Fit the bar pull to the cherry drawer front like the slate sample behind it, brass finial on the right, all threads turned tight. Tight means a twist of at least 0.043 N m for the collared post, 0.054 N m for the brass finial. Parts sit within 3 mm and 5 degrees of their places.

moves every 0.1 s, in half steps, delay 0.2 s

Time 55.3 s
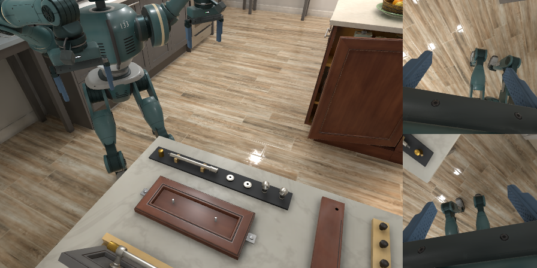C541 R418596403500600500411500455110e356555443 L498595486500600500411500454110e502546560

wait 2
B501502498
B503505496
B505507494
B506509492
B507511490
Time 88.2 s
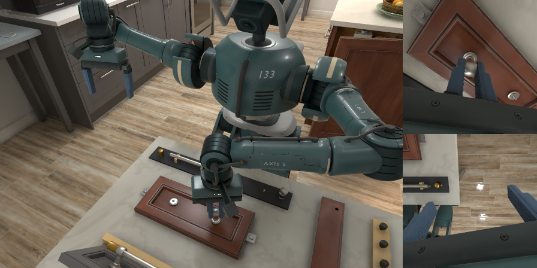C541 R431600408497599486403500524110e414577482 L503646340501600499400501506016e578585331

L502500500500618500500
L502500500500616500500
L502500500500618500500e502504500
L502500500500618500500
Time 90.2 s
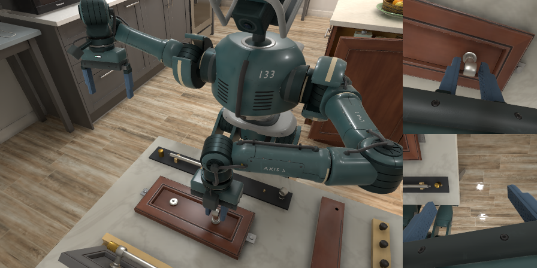C541 R431600408497599486403500524110e414577482 L503646339500600499591500458029e578593330

L500500500500382500500e502486502
L500502500500380498500
L500500500500382498500
L500498502500380500500
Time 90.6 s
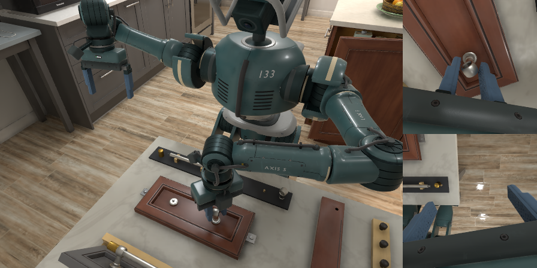C541 R431600408497599486403500524110e414577482 L503647339500600499587500550029e579591330

L500500502500380500500e500494500
L500500500500382500500
L500500500500380500500e502486502
L500502500500380500500
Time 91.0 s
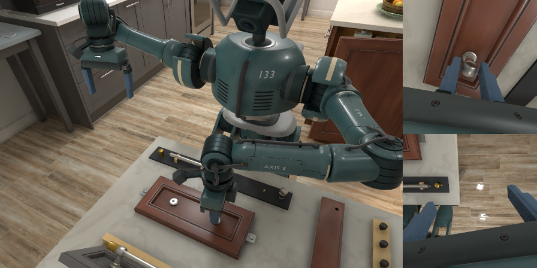C541 R431600408497599486403500524110e414577482 L503646340501600499519501598029e578590330

L500500500500384500500
L498500500500382500500
L500498500500382500500e498486502
L500498500500380500500
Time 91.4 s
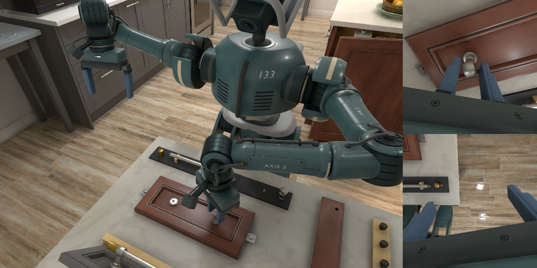C541 R431600408497599486403500524110e414577482 L503647340500600499438501579029e578588331

L500500500500382500500
L500502500500382500500e498490502
L500500500500382500500
L500498500500382500500
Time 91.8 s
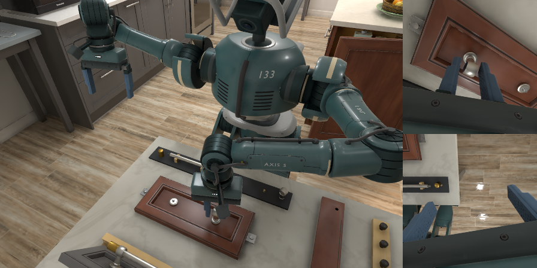C541 R431600408497599486403500524110e414577482 L503647340500600499400500505029e578586331

L500500498500382500500e498486502
L500500498500388500480
L500500500500426500500
L500500500500480500500
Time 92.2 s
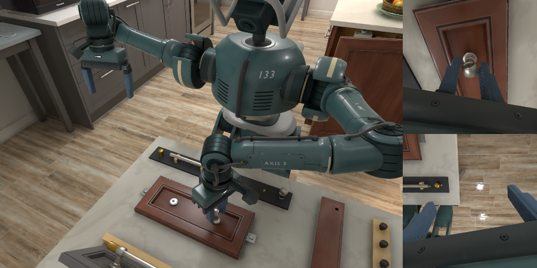C541 R431600408497599486403500524110e414577482 L503646339501600499431500427029e578584332

L500500500500544500500
L500500500500592500500
L500500500500616500500e500510498
L500500500500618500500
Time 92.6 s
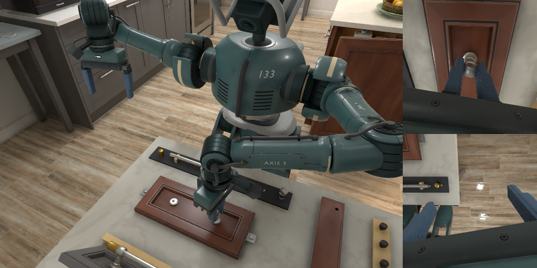C541 R431600408497599486403500524110e414577482 L503646340501600499431500428019e578583332

L500500500500618500500
L500500500500618500500e504506499
L500500500500618500500
L500500502500618500500
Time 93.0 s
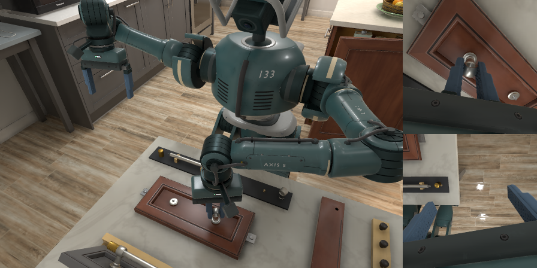C541 R431600408497599486403500524110e414577482 L503646340501600499400501505019e578586331

L500500502500616500500e502508498
L500500502500620500500
L502500500500618500500
L502500500502618500500e504506499
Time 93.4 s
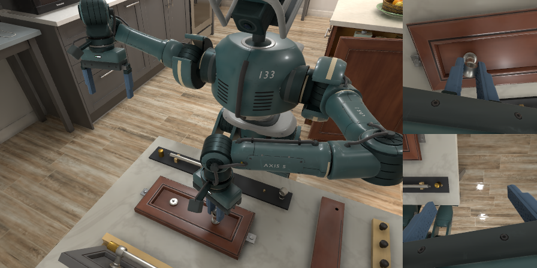C541 R431600408497599486403500524110e414577482 L503646340500600499438501579019e578588331

L502500500500618500500
L502500500500620500500
L502500500500618500500
L502500500500618500500e502502500
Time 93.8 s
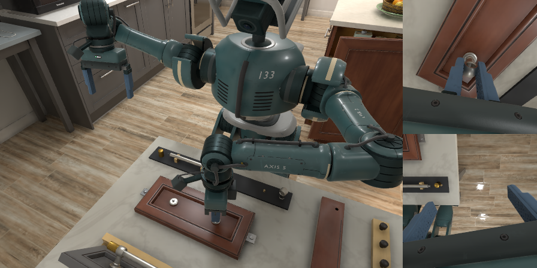C541 R431600408497599486403500524110e414577482 L503647340500600499519501598019e578589331

L502500500500618500500
L502500500500620500500
L502500500500618500500
L502500500500616500500e500500500
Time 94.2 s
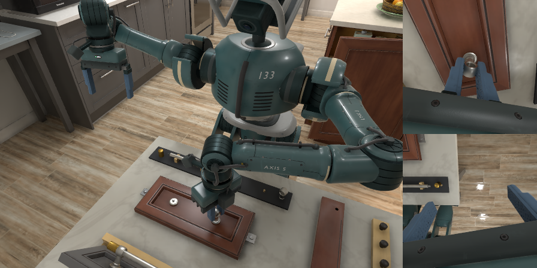C541 R431600408497599486403500524110e414577482 L503647340500600499587500549019e578591330

L502500500500620500500
L500500500500610500510
L500500500500572500500
L500500500500530500500
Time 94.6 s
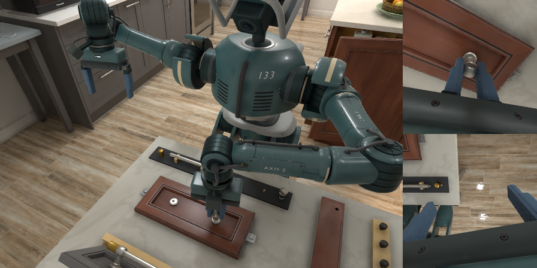C541 R431600408497599486403500524110e414577482 L503647340500600499594500467019e578592330

hold
hold
hold
hold
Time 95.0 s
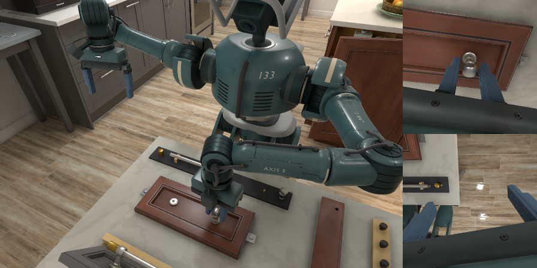C541 R431600408497599486403500524110e414577482 L503647340500600499585499447029e578593330

L500500500500450500500
L500500500500402500500e498494500
L500500500500382500500
L500500500500384500500e498490500
L502502500500382500500
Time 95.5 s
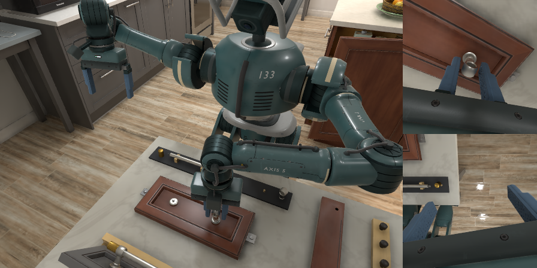C541 R431600408497599486403500524110e414577482 L503646339500600499599500489029e578593330

L500500500500380500500e502488502
L500502500500382500500
L500498500500382500500
L500498500500384500500
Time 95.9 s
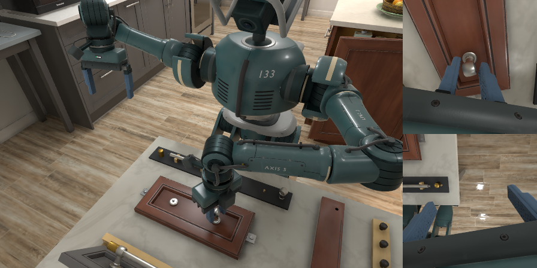C541 R431600408497599486403500524110e414577482 L503647340500600499580501559029e579591330

L500500500500382500500e496492501
L500502500500380500500
L500500500500380500500e498486502
L500500500502382500500
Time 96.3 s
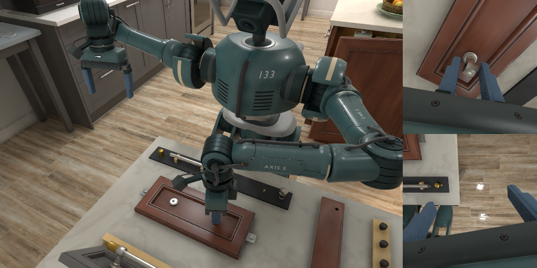C541 R431600408497599486403500524110e414577482 L503647339500600499497501600029e578590330

L498498500500382500500
L498500502500382500500e500488502
L500500502500382500500
L500500500500382500500
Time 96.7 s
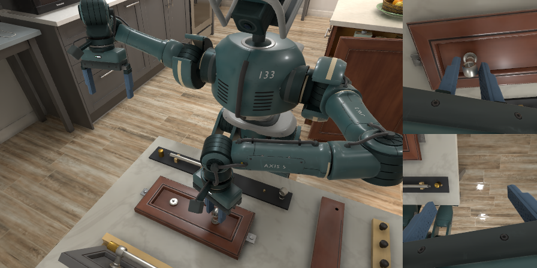C541 R431600408497599486403500524110e414577482 L503647340501600499423501563029e578588331

L500500500500382500500
L500500500500380500500e500486502
L500500500500382500500
L500500498500382500500
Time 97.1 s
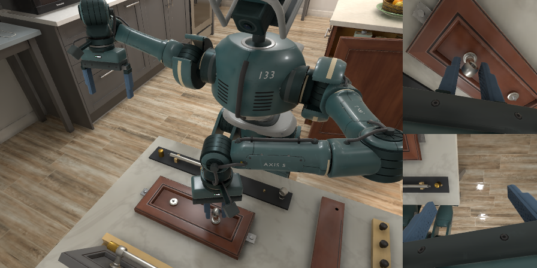C541 R431600408497599486403500524110e414577482 L503647340501600499401501483029e578586331

L500500498500388500480e500490502
L500500500500428500500
L500500500500480500500
L500500500500544500500
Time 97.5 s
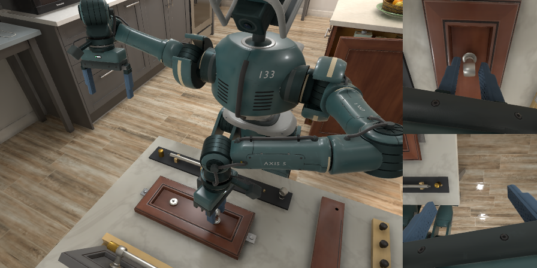C541 R431600408497599486403500524110e414577482 L503647339501600499444500417025e578584332

L500500500500592500500e500508498
L500500500500614500500
L500500500500618500493
L500500500500620500500e502512498
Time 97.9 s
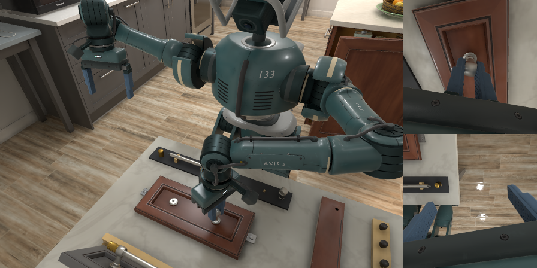C541 R431600408497599486403500524110e414577482 L503647340501600499423500436016e578584331

L500500500500618500500
L500500500500618500500e504504499
L500500500502620500500
L500500500500620500500
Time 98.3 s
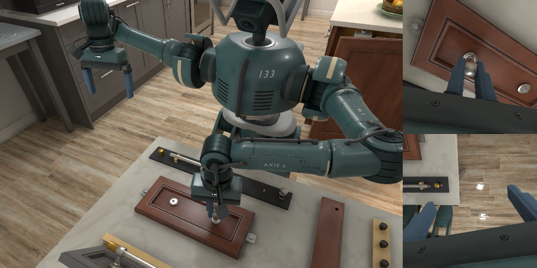C541 R431600408497599486403500524110e414577482 L503647340501600499401501516016e578587331

L500500500500618500500e500510498
L500500500500618500500
L500500500500618500500
L500500500500618500500e500504500
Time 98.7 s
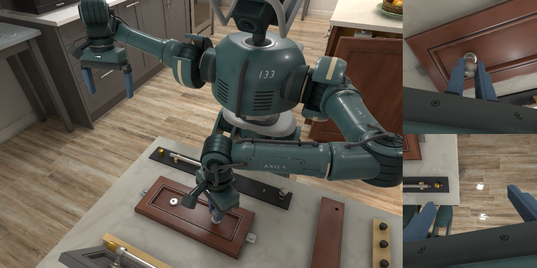C541 R431600408497599486403500524110e414577482 L503647340500600499457501590016e578589331

L500500500500618500500
L500500500500618500500
L500500500500618500500e502504500
L500500500500620500500
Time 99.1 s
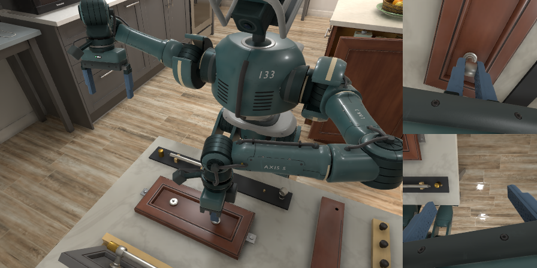C541 R431600408497599486403500524110e414577482 L503647340500600499540501592016e578590330

L500500500500618500500
L500500500500618500500
L500500500500618500500e500500500
L500500500500618500500
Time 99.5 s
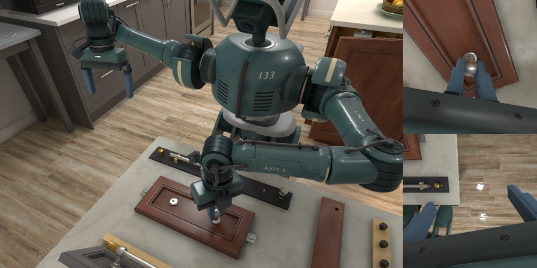C541 R431600408497599486403500524110e414577482 L503647339500600499595500530016e578592330

L500500500500610500513
L502500500500572500500
L500500500500522500500
L500500500500458500500
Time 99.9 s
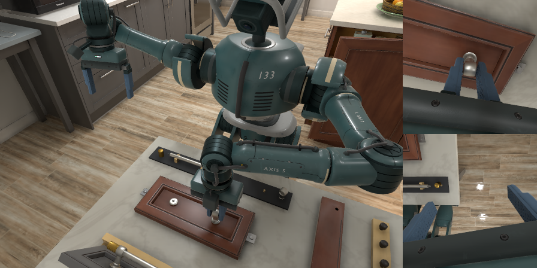C541 R431600408497599486403500524110e414577482 L503647339500600499588499452025e578593330

L500500500500408500500e498494500
L500500500500384500500
L500500500500382500500e498490500
L500502500500380500500
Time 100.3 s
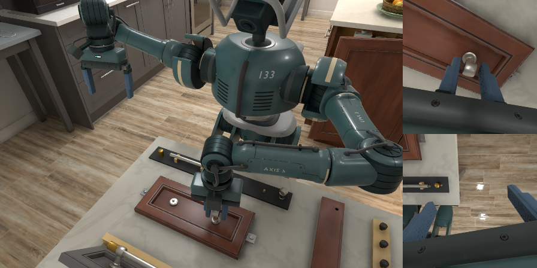C541 R431600408497599486403500524110e414577482 L503647339500600499599500488029e578593330

L500500500500380500500
L500500502500382500500e500490502
L500500500500382500500
L500498500500382500500
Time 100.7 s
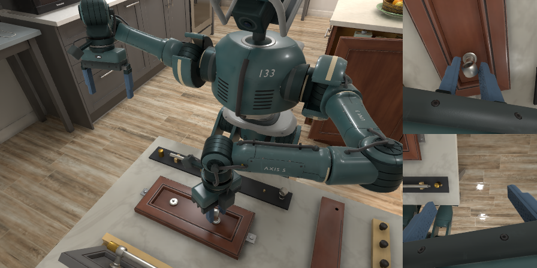C541 R431600408497599486403500524110e414576482 L503647340500600499574501567029e578592330

L500498500500382500500e496494501
L500500500500380500500
L500502500500382500500e500486502
L500502500502382500500
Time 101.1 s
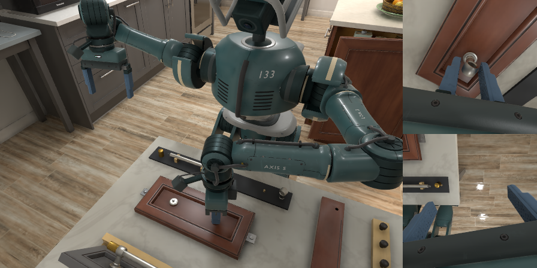C541 R431600408497599486403500524110e414577482 L503647340500600499507501600029e578590330

L500498500500384500500
L500498500500382500500
L500500500500382500500e498488502
L498500500500380500500
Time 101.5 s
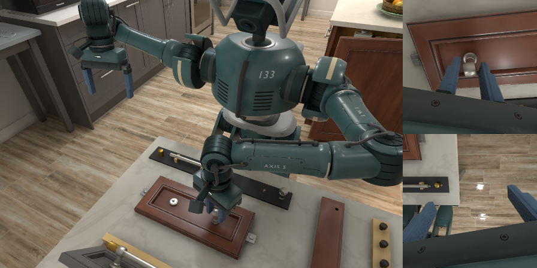C541 R431600408497599486403500524110e414577482 L503647340500600499423501564029e578588331

L500500500500382500500
L500500500500380500500e502488502
L500500500500380500500
L500500500500382500500
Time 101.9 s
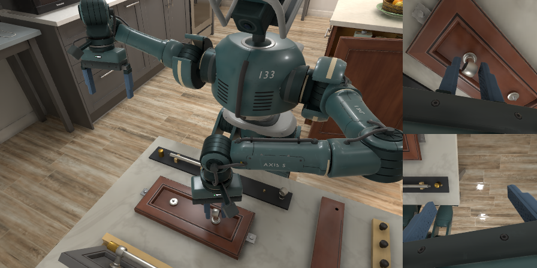C541 R431600408497599486403500524110e414577482 L503647340501600499401500483029e578586331

L500500500500388500480e500488502
L500500500500428500500
L500500500500472500500
hold
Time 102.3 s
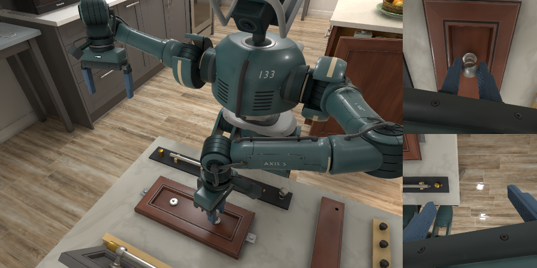C541 R431600408497599486403500524110e414577482 L503647339501600499444500417023e578584332

hold
L500500500500550500500
L500500500500598500500
L500500500500618500500e500512498
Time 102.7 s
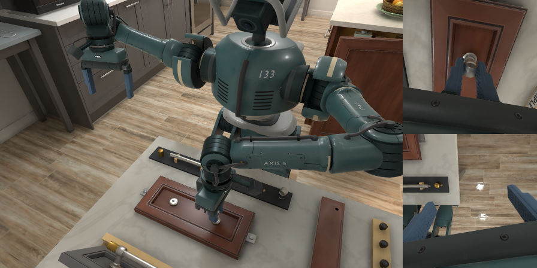C541 R431600408497599486403500524110e414577482 L503647340501600499446500416019e578583332

L500500500500616500500
L500500500500618500500e500510498
L500500500500618500500
L500500500500620500500e504504499
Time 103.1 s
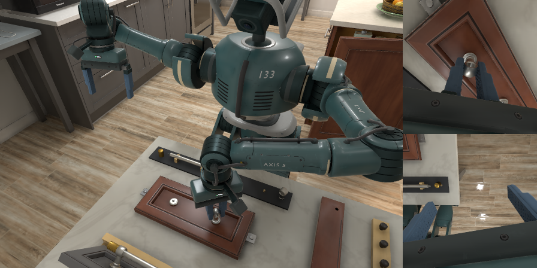C541 R431600408497599486403500524110e414577482 L503647340501600499401501484019e578586331

L500500500500620500500
L500500500500620500500
L502500500502616500500
L502500500502616500500e500508498
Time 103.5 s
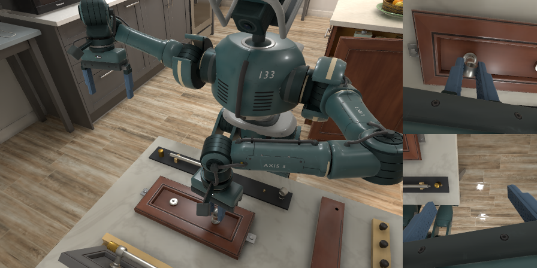C541 R431600408497599486403500524110e414577482 L503647340500600499424501565019e578587331

L502500500500618500500
L502500500500618500500
L502500500500618500500e500504500
L502500500500618500500
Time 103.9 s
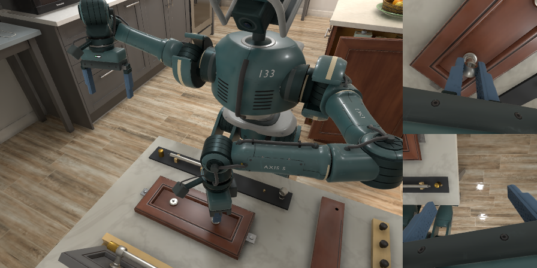C541 R431600408497599486403500524110e414576482 L503647340500600499499501600019e578590330

L502500500500618500500
L502500500500618500500e502502500
L502500500500620500500
L502500500500618500500
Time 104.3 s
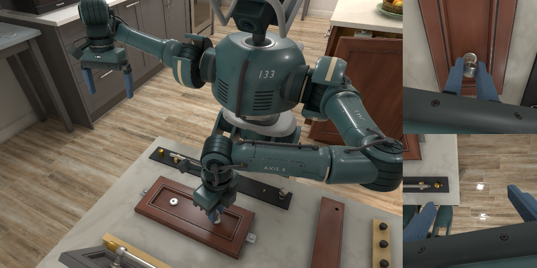C541 R431600408497599486403500524110e414577482 L503647340500600499575501566019e578591330

L502500500500618500500
L502500500500618500500e500502500
L500500500500610500510
L500500500500570500500
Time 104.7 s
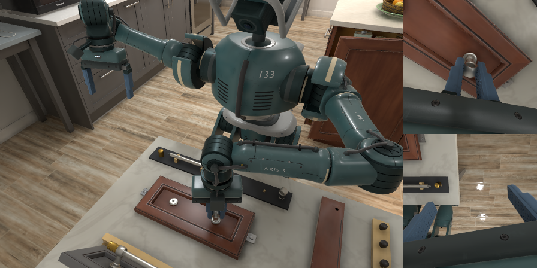C541 R431600408497599486403500524110e414577482 L503647340500600499599500487019e578593330

L500500500500522500500
L500500500500458500500
L500500500500408500500
L500500500500386500500e500494500
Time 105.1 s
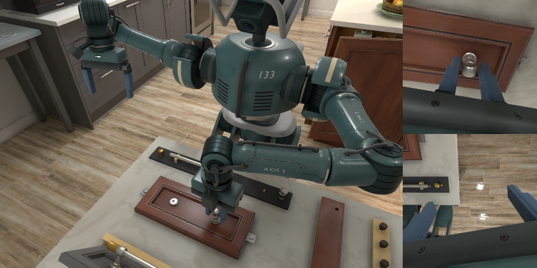C541 R431600408497599486403500524110e414577482 L503647339500600499588499452029e578593330

L500500500500382500500
L500500500500382500500e500486502
L500502500500380500500
L500500500500382500500
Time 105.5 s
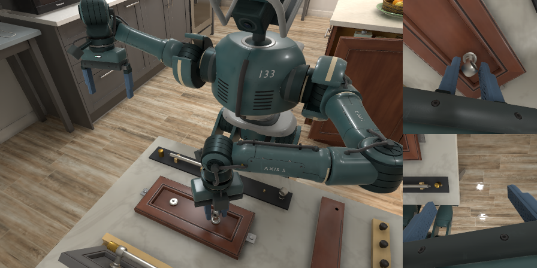C541 R431600408497599486403500524110e414576482 L503647340500600499595500531029e578592330

L500498500500382500500
L500500500500382500500e496492501
L500500500500384500500
L500500502500382500500
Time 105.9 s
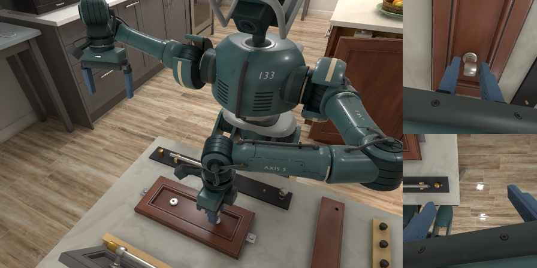C541 R431600408497599486403500524110e414577482 L503647339500600499539501592029e578591330

L500502502502380500500e502488502
L500500500500382500500
L500498500500384500500
L500500500500382500500
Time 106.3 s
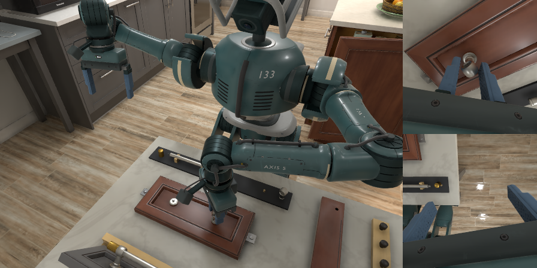C541 R431600408497599486403500524110e414577482 L503647340500600499456501590029e578589331

L500500500500382500500e500488502
L500500500500380500500
L500500500500382500500
L500500500500382500500
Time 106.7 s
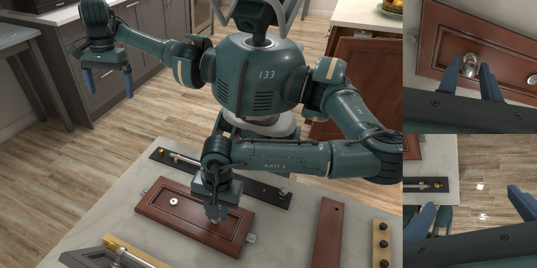C541 R431600408497599486403500524110e414577482 L503647340501600499403501525029e578587331

L498500498500384500500e498486502
L498500500500384500500
L500500500500390500480
L502500500500428500500
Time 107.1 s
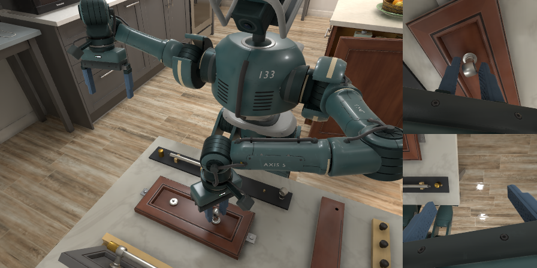C541 R431600408497599486403500524110e414577482 L503647339501600499417500444029e578585331

L502500500500478500500
L500500500500542500500
L500500500500592500500e500502500
L500500500500616500500
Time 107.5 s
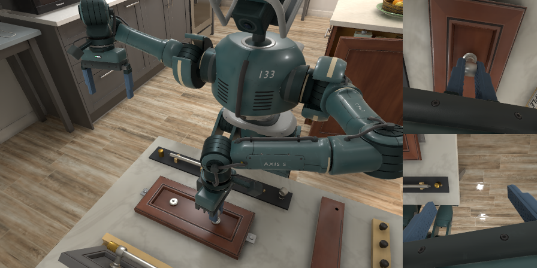C541 R431600408497599486403500524110e414577482 L503647340501600499444500417016e578584331

L500500500500618500493
L500500500500618500500
L500500500500618500500e500510498
L500500500500620500500
